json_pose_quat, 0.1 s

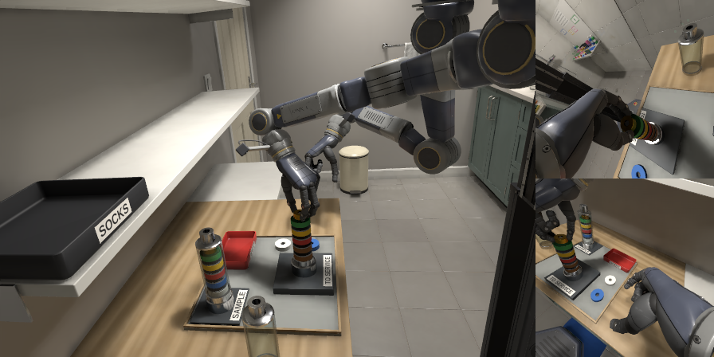R 375 -267 180, -9 41 -91, 98 21 0, 44, tips 15 7 125, 16 87 126, 6 44 74, -10 40 66, -21 39 60. L 425 -27 205, 0 0 -100, 75 -66 0, 25, tips 13 -27 124, 25 -66 125, 7 -67 125, -10 -43 56, -22 -42 51. Base. Camera 346 735 632, 18 -90 -40, -98 -15 -10
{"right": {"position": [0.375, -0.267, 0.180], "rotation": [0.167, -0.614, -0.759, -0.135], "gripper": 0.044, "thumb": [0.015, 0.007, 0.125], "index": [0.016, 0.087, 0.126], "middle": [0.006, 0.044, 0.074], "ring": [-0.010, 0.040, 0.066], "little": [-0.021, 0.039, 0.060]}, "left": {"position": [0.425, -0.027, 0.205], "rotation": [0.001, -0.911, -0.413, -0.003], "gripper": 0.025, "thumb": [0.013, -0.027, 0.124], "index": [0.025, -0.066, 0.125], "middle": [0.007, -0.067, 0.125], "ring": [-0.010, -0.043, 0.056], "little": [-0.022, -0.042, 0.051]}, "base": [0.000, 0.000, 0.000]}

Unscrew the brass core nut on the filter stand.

{"right": {"middle": [0.007, 0.044, 0.074], "little": [-0.021, 0.039, 0.059]}, "left": {"rotation": [-0.002, -0.910, -0.414, -0.001], "gripper": 0.029, "thumb": [0.014, -0.024, 0.124], "index": [0.025, -0.069, 0.125], "middle": [0.007, -0.069, 0.125]}}
